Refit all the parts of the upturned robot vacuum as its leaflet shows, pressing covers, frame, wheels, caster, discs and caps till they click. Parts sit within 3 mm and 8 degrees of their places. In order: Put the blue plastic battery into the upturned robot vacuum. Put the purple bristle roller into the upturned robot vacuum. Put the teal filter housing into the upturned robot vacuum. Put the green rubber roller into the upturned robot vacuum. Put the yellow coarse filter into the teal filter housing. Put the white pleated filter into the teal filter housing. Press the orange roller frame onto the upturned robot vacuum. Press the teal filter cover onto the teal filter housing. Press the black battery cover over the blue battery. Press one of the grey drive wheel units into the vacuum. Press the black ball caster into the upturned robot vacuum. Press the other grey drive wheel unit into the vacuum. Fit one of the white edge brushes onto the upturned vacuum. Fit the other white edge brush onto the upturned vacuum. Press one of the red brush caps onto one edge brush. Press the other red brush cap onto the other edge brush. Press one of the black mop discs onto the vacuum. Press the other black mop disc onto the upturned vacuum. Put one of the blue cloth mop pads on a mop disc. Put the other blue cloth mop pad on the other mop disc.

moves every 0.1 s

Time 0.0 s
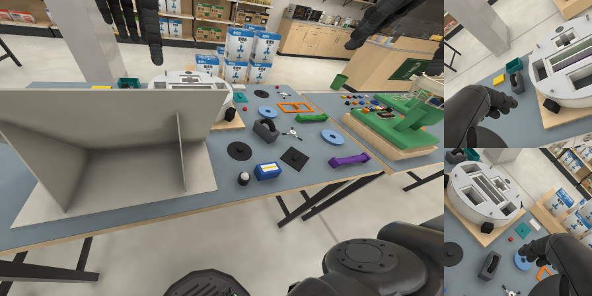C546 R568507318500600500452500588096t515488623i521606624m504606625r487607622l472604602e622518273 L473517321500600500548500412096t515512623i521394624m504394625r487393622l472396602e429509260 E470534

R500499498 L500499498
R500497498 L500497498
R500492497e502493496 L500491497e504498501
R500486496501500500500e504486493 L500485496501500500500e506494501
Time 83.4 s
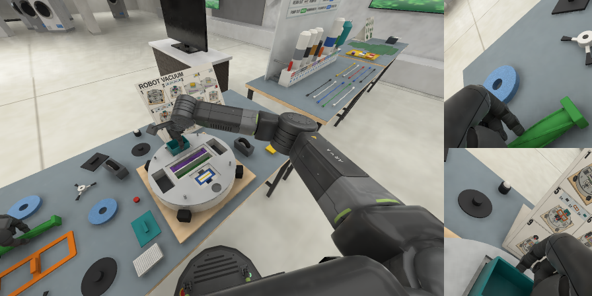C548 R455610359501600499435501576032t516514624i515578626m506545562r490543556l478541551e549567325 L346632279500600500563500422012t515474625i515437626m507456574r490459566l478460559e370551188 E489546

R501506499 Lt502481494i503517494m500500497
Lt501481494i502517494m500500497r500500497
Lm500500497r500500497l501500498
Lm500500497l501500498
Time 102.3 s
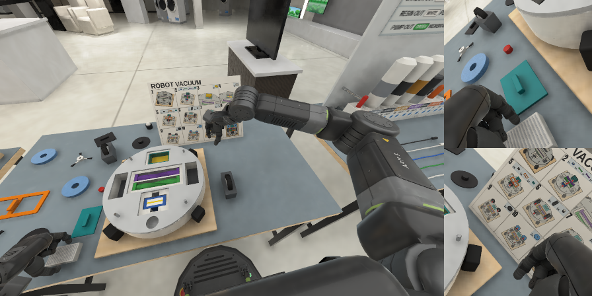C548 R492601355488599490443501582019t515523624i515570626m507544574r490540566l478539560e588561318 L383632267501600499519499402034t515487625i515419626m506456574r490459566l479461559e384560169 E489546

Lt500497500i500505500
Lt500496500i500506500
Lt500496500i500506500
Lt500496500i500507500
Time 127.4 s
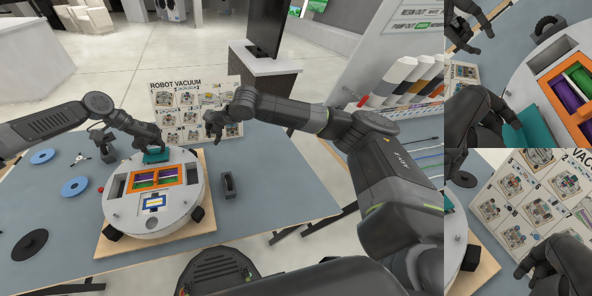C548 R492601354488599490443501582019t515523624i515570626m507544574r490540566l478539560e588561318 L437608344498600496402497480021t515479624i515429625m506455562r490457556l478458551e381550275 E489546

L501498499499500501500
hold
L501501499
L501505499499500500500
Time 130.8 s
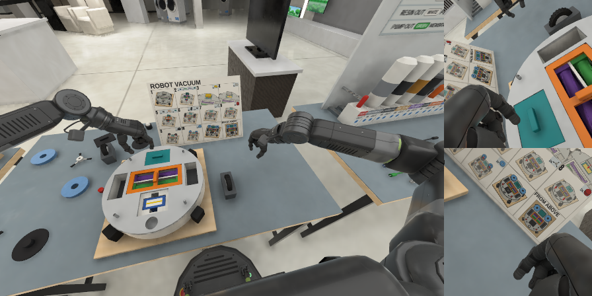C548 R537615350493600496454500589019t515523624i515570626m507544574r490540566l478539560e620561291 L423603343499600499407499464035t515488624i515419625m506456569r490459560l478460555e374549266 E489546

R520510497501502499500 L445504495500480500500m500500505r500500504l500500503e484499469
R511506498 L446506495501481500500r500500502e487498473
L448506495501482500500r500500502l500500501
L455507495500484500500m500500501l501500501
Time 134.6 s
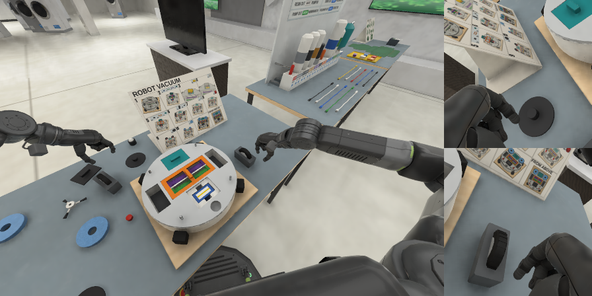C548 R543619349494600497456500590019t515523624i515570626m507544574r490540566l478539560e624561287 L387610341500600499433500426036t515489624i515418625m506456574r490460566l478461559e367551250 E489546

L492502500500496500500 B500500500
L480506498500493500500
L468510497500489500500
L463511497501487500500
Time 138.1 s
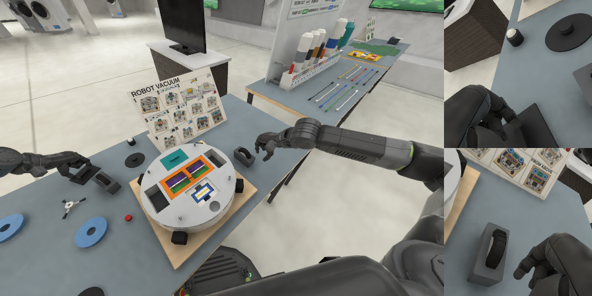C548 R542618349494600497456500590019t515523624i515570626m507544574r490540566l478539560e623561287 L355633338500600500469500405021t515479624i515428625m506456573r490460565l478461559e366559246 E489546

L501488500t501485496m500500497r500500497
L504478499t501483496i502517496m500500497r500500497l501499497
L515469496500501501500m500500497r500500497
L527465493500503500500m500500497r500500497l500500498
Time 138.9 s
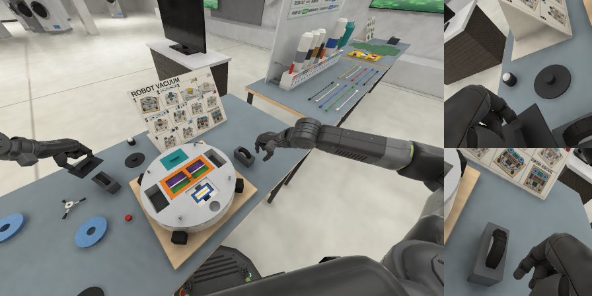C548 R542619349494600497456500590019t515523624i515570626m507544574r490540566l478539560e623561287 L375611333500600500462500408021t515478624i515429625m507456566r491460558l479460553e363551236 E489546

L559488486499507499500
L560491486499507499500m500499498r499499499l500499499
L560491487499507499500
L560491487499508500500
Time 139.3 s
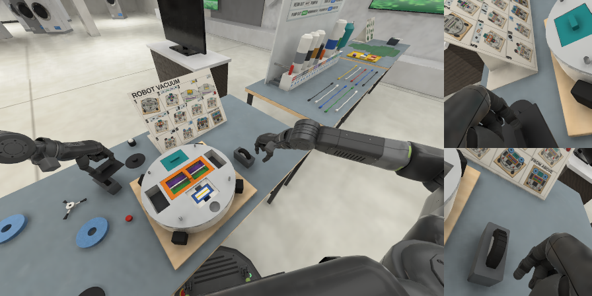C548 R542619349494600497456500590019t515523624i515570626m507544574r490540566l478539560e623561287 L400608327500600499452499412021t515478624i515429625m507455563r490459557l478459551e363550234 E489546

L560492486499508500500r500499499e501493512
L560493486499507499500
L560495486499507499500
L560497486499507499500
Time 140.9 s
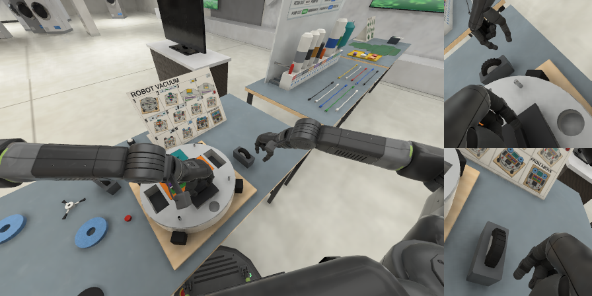C548 R542619349494600497456500590019t515523624i515570626m507544574r490540566l478539560e622561287 L484609306500600495425496435021t515478624i515429625m507455563r490458556l478458551e388548283 E489546

hold
hold
hold
hold
L498500499
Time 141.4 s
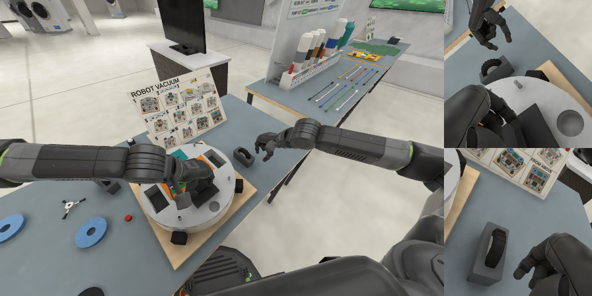C548 R542619349494600497456500590019t515523624i515570626m507544574r490540566l478539560e622561287 L484609306500600495425497434021t515478624i515429625m507455563r490458556l478458551e388548283 E489546

hold
hold
hold
L498501499
L498504498500500499500
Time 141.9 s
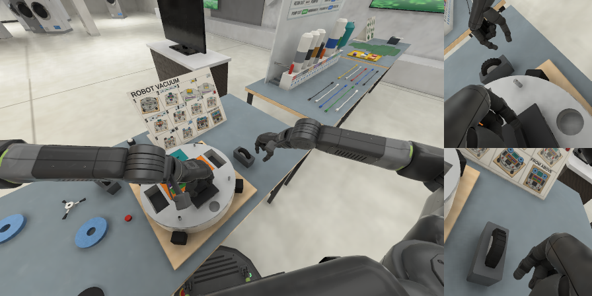C548 R542619349494600497456500590019t515523624i515570626m507544574r490540566l478539560e622561287 L484609306500600495425497434021t515478624i515429625m507455563r490458556l478458551e388548283 E489546

L498506498
L498506499500500499500
L499503501
L500501502
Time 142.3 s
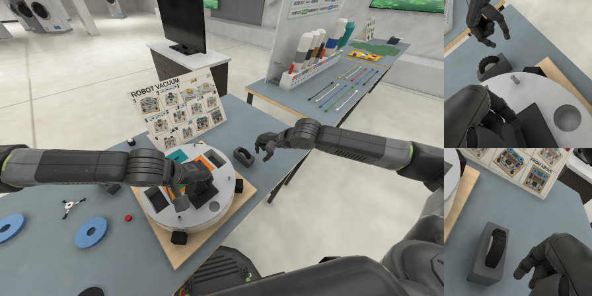C548 R542619349494600497456500590019t515523624i515570626m507544574r490540566l478539560e622561287 L484612306501600494425497434021t515478624i515429625m507455563r490458556l478458551e387550282 E489546

L500500502501500500500
L499501501502500500500
L499502499503500500500
L499502497504500500500
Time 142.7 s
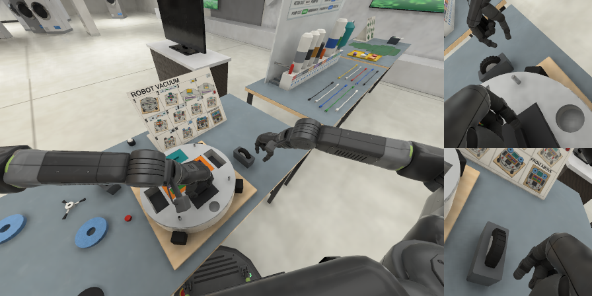C548 R542619349494600497456500590019t515523624i515570626m507544574r490540566l478539560e622561287 L484613307501600497425499434021t515478624i515429625m507455563r490458556l478458551e387551283 E489546

L499503497
L499505498
L498505498
hold
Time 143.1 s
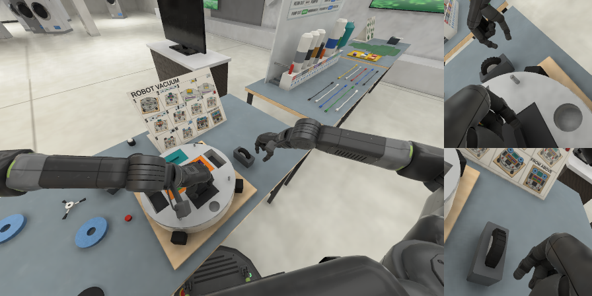C548 R542619349494600497456500590019t515523624i515570626m507544574r490540566l478539560e622561287 L484613307501600500424501434021t515478624i515429625m507455563r490458556l478458551e387552282 E489546

L498501499
L498499499
L498498499
hold
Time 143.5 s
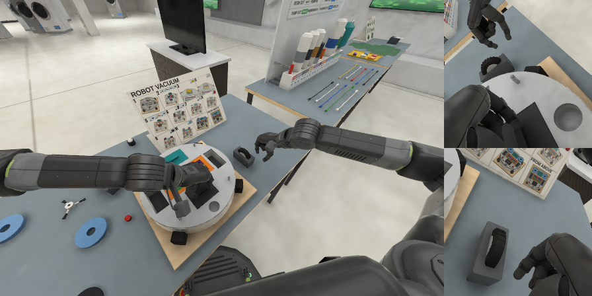C548 R542619349494600497456500590019t515523624i515570626m507544574r490540566l478539560e622561287 L484613307501600499424500434021t515478624i515428625m507455563r490458556l478458551e387552282 E489546

hold
L499500499t500492499i501509499
Lt500501500i500501500
Li500499500
L499499499t500502500i500499500
L499489499t500502500i500499500
L496480499t500498500i500503499m500501511r500502510l501503508
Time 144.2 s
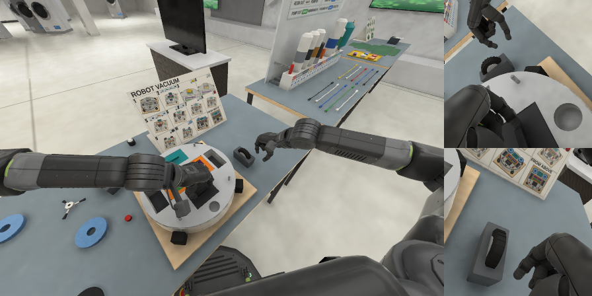C548 R542619349494600497456500590019t515523624i515570626m507544574r490540566l478539560e622561287 L484612307501600499425500434025t515480624i515425626m507455563r490458556l478458551e387551282 E489546

L481481502501498500500t500490499i501510498m500501510r500501508l501502507e487483485
L464489505501496500500t501484497i502516497m500500504r500500503l500501503
L450494507500495500500t500500501i500499501m500500503r500500503l500500502
L442497509500495500500i499495501r500500502
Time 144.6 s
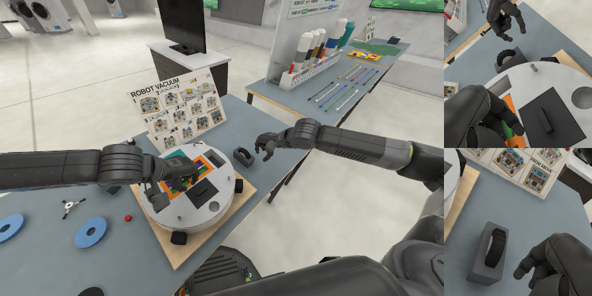C548 R542619349494600497456500590019t515523624i515570626m507544574r490540566l478539560e622561287 L471606309501600500428501431007t516469623i517437624m507456571r490459563l479461557e377546271 E489546

L440498510500494500500t499508502
L440499510500494501500i499498500r500500501l500500501
L441499510500494501500e481499454
L441499510500494500500e485499456
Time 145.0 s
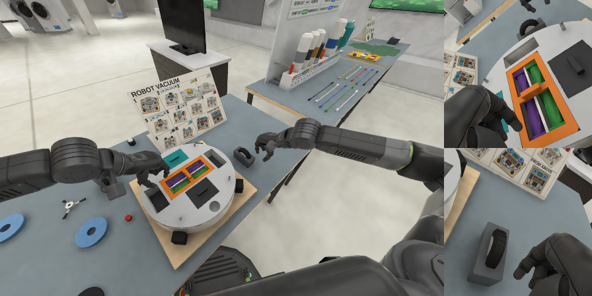C548 R542619349494600497456500590019t515523624i515570626m507544574r490540566l478539560e623561287 L446606314501600500434501425018t515477625i515430625m507457574r490460566l479461559e367546250 E489546

L440499510500494500500
L441499510500495501500
L440501510500495501500
L441502510500494501500
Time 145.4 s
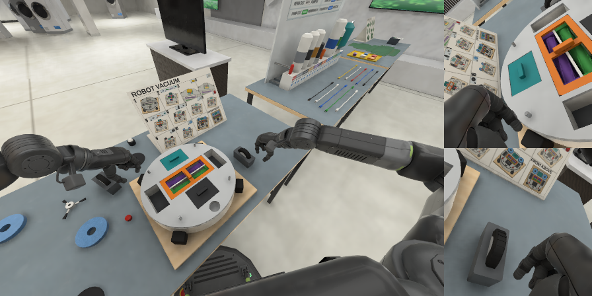C548 R542619349494600497456500590019t515523624i515570626m507544574r490540566l478539560e623561287 L421606318501600500440501420018t515477625i515430625m507457574r490460566l479461559e363548235 E489546

L441502510500494501500
L443502509500494501500
L449502508500495500500
L456502508500496500500
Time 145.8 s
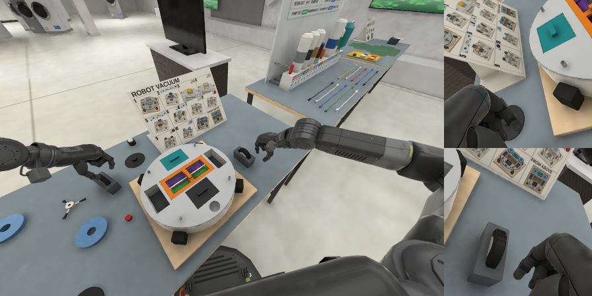C548 R542619349494600497456500590019t515523624i515570626m507544574r490540566l478539560e623561287 L397607322501600500447501415018t515477625i515430625m507457574r490460566l479461559e362550229 E489546

L467504506500497501500
L477505504500497501500
L488503502
hold
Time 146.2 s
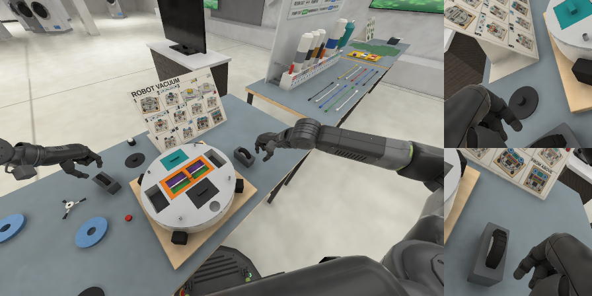C548 R542619349494600497456500590019t515523624i515570626m507544574r490540566l478539560e623561287 L387609324500600500451500413018t515477625i515430625m507457574r490460566l479461559e362550229 E489546

hold
hold
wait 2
L501499500
L502499500
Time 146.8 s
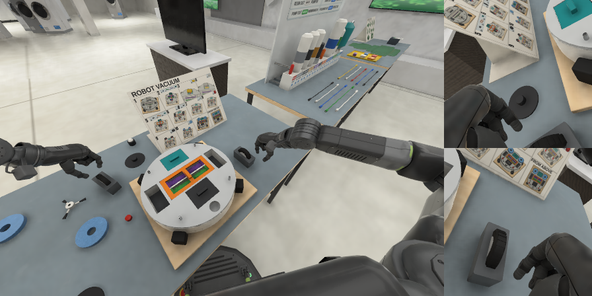C548 R542619349494600497456500590019t515523624i515570626m507544574r490540566l478539560e623561287 L387609325500600500451500413018t515477625i515430625m507457574r490460566l479461559e362550229 E489546

hold
hold
hold
L501510499e500499503
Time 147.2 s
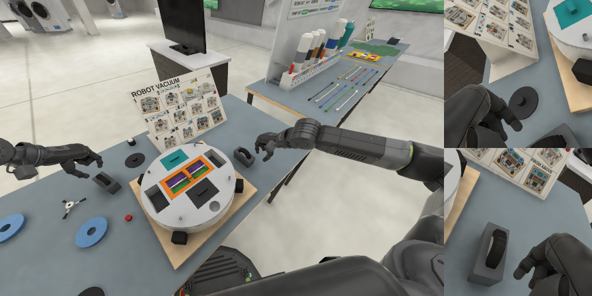C548 R542619349494600497456500590019t515523624i515570626m507544574r490540566l478539560e623561287 L387609325500600501450500413018t515477625i515430625m507457574r490460566l479461559e362551229 E489546

L502520498e500500503
L502522499500500500500
L501518500t500495500i500501501
L500514500t500493500i500504501
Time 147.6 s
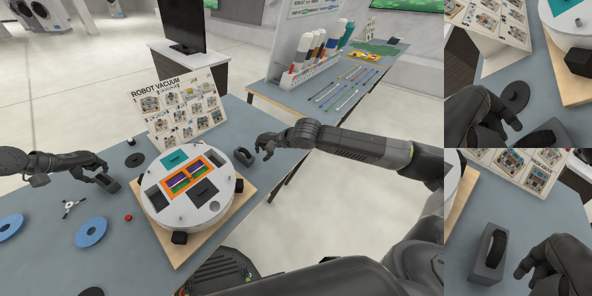C548 R542618349494600497456500590019t515523624i515570626m507544574r490540566l478539560e623561287 L387618324500600500450500413016t515475625i515430626m507457574r490460566l479461559e362551230 E489546

L500510499t500493500i500505500
L500506499t500494500i500507500
Lt500495500i500507500
L501500500t500495500i501506500
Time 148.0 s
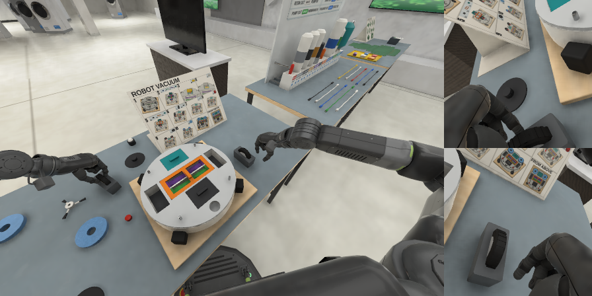C548 R542618349494600497456500590019t515523624i515570626m507544574r490540566l478539560e623561287 L387621324500600500450500413006t515468625i515437626m507457574r490460566l479461559e362552231 E489546

Lt500500499i501507499
Lt500493498i501508498r500500499
Lt501486495i502513495m500500497r500500497l501500498
Lt502479493i503517493
Li503516494m500500497r500500497l501500497
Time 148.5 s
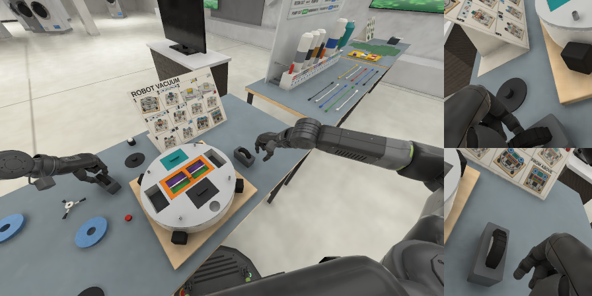C548 R542618349494600497456500590019t515523624i515570626m507544574r490540566l478539560e623561287 L388621324500600500450500413004t515467624i516440625m507456571r490460563l479461558e362552231 E489546

L500497500t502481494m500500497r500500497
L501489500m500500497r500500497l501500497
L503480499500501500500m500500497r500500497
L513473495499502500500
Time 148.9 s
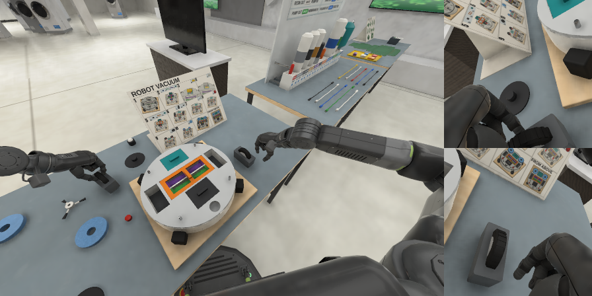C548 R542618349494600497456500590019t515523624i515570626m507544574r490540566l478539560e623561287 L388616324500600500450500414004t515467624i516440626m507456568r490460560l480461555e362551230 E489546

L526470491498504500500i502517494m500500497r500499497l500500498
L538468487498506501500
L544468485498507501500m500500497l500499498
L547468484497507501500
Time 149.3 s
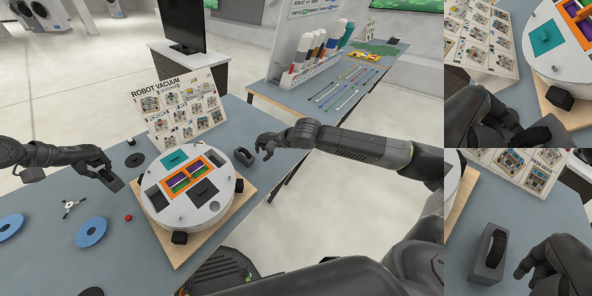C548 R542618349494600497456500590019t515523624i515570626m507544574r490540566l478539560e623561287 L404603318499600497443497418004t515467624i515439626m507456565r491459558l479460552e362549229 E489546

L547470484497507501500m500499498r499499499l500499499e500490509
L550476484497508501500e501489514
L552485483497508501500e503490518
L553492482497508501500m500500499r500499499l500499499e504491523
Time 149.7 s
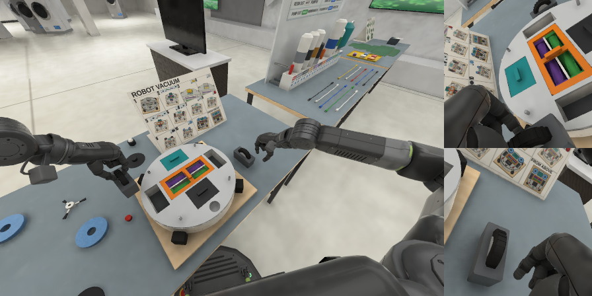C548 R542619349494600497456500590019t515523624i515570626m507544574r490540566l478539560e623561287 L425595311496600494434493425004t515467624i515439626m507455563r490458557l479460552e363545234 E489546

L552495482497508500500e505492526
L547498484497508500500e506491527
L540499486498506501500
L530501489499505501500
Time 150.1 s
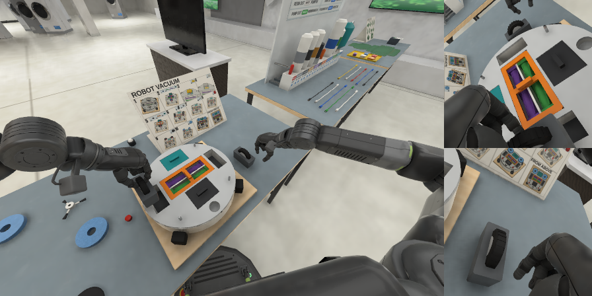C548 R542619349494600497456500590019t515523624i515570626m507544574r490540566l478539560e623561287 L443595304493599491427489433004t515467624i515439626m507455563r490458556l478459551e365542245 E489546

L522503492499504500500
L511503496
L503500498
L500499499
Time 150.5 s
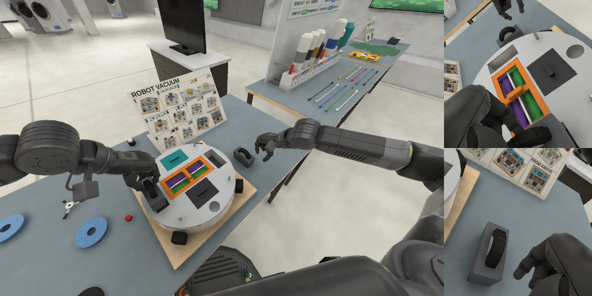C548 R542619349494600497456500590019t515523624i515570626m507544574r490540566l478539560e623561287 L448596303493599490425488435004t515467624i515439626m507455563r490458556l478459551e367541250 E489546

hold
hold
hold
L499499499
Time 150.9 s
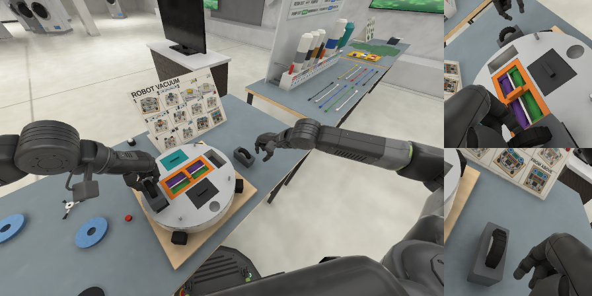C548 R542619349494600497456500590019t515523624i515570626m507544574r490540566l478539560e623561287 L448596303494599490425489435004t515467624i515439626m507455563r490458556l478459551e367541250 E489546

hold
hold
hold
L500502500500499499500
L500506499501499499500
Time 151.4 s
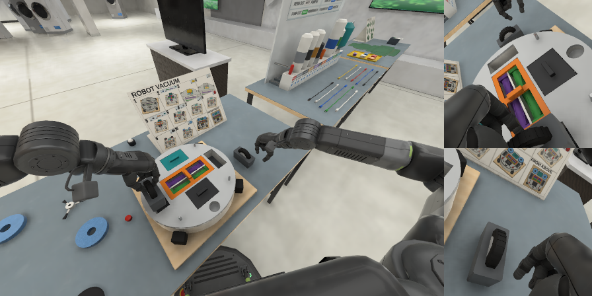C548 R542619349494600497456500590019t515523624i515570626m507544574r490540566l478539560e623561287 L448597303494599490425489434004t515467624i515439626m507455563r490458556l478459551e367541249 E489546

L500508499
L500506499
L499503501
L499501502501500500500
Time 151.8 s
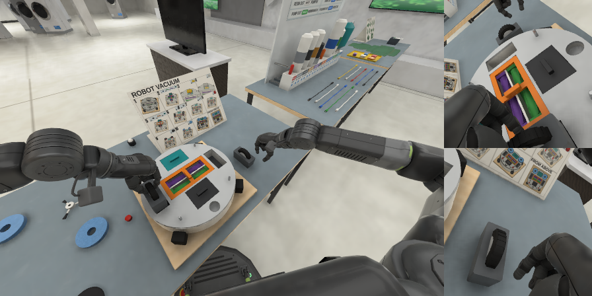C548 R542619349494600497456500590019t515523624i515570626m507544574r490540566l478539560e623561287 L447600303495599491426490434004t515467624i515439626m507455563r490458556l478459551e366543249 E489546

L501501503502500501500
L503501502502500501500
L502501499503501499500
L499502496505500496500
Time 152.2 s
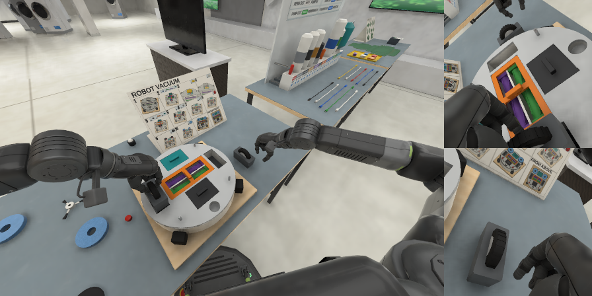C548 R542619349494600497456500590019t515523624i515570626m507544574r490540566l478539560e623561287 L448601304494600494425492434004t515467624i515439626m507455563r490458556l478459551e366543249 E489546

L495504495506500494500
L495506494505500494500t503482494r500499500
L497509496
L499511498501500499500
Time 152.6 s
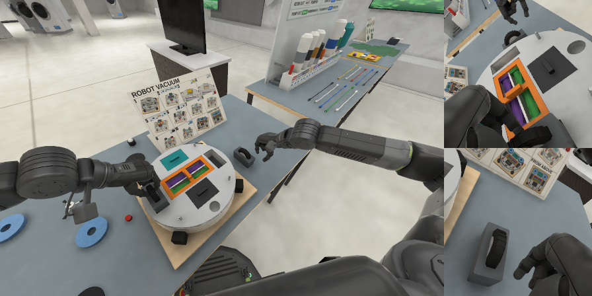C548 R542619349494600497456500590019t515523624i515570626m507544574r490540566l478539560e623561287 L447604302501600500425501434004t516467624i515439626m507455563r490457556l478459551e364547242 E489546

L500512500
L500513500
L500511499
L499508499
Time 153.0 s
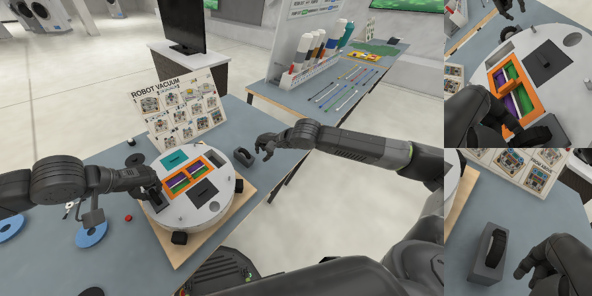C548 R542619349494600497456500590019t515523624i515570626m507544574r490540566l478539560e623561287 L447609302502600501425502434004t516467624i515439626m507455563r490457556l478459551e364549242 E489546

L499507500
L500507500
hold
hold
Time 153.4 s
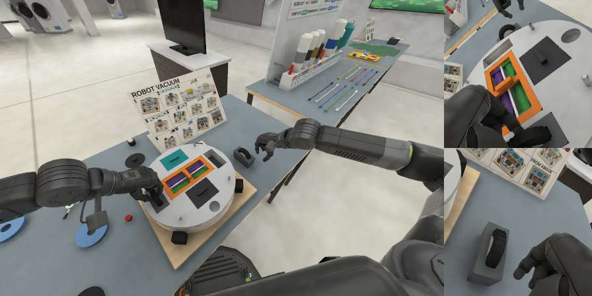C548 R542619349494600497456500590019t515523624i515570626m507544574r490540566l478539560e623561287 L447611302502600501425502434004t515467624i515439626m507455563r490457556l478459551e364550243 E489546

L499501500
L499498500
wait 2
L499500499t502487496i502513496
Lt501495499i501505499
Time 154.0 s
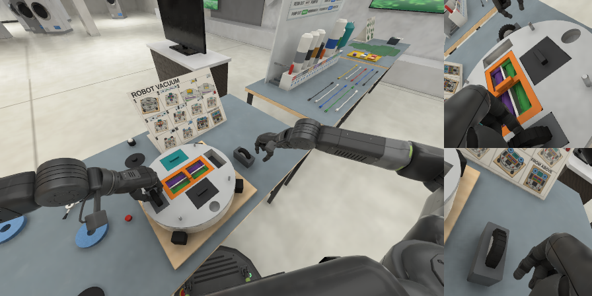C548 R542619349494600497456500590019t515523624i515570626m507544574r490540566l478539560e623561287 L447611302502600501425502434004t516467624i515439626m507455563r490457556l478459551e364550243 E489546

Lt500501500i500499500
L500499500i500500499e500497501
L500489500t500501500i500500499e500493500
L498479502500499500500t500501500i500499500e500491498
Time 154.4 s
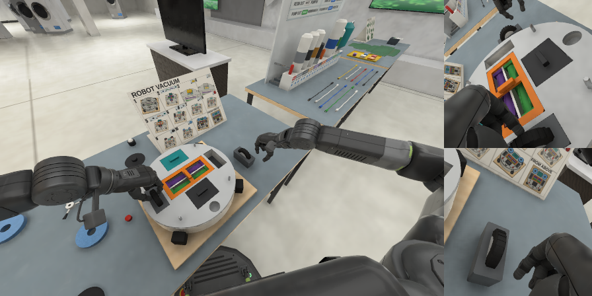C548 R542619349494600497456500590019t515523624i515570626m507544574r490540566l478539560e623561287 L447608302502600501425502434007t515469625i515437625m507455563r490457556l478459551e364549243 E489546

L489481514500495500500t500505500i499496500m500500501e499494497
L478490528500489500500t500510500i500491500m500500502r500500503l501502502e500496500
L469500540500485500500t500514500i500487500m500501507r500501504l500502505e502498506
L464506546500483500500t500512500i500488500r500504505l500501504
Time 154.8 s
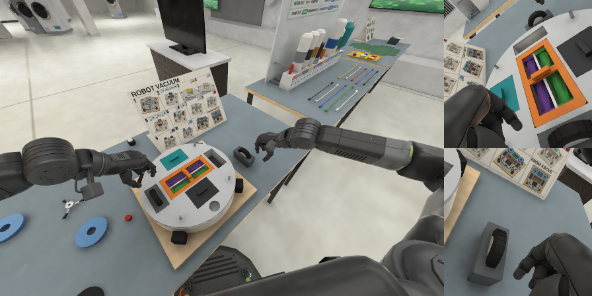C548 R542618349494600497456500590019t515523624i515570626m507544574r490540566l478539560e623561287 L437605315501600501437501422024t515480625i515426626m507456567r490458560l478461554e364546243 E489546

L463508548500482500500i500493500m499500506r500502505l500500503
L462508549500481501500m499500505r500500504
L463509548500481501500r500499503l500500502
L462509549501481501500m500500503r500500502e507500521
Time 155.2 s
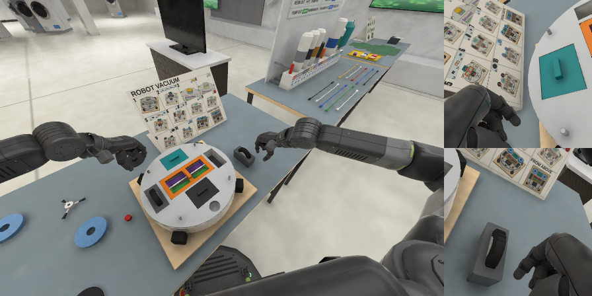C548 R542618349494600497456500590019t515523624i515570626m507544574r490540566l478539560e623561287 L421609336501600500461500408031t515485625i515422626m506456573r490459564l478461557e366547249 E489546

L462509549501481501500r500500502l500500502e509501524
L462508549500482501500r500501501e511500526
L462509549500481500500l501500502
L463509549501481500500
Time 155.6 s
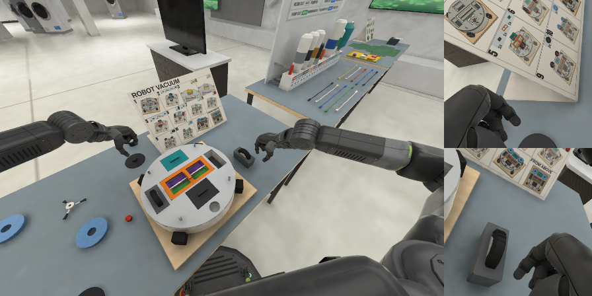C548 R542619349494600497456500590019t515523624i515570626m507544574r490540566l478539560e623561287 L405614357501600500487500401031t515485625i515422626m506456574r490460566l479461559e371549260 E489546

L463510548501481501500
L464509547501482501500
L468508542500484501500e524506533
L472507536501486501500
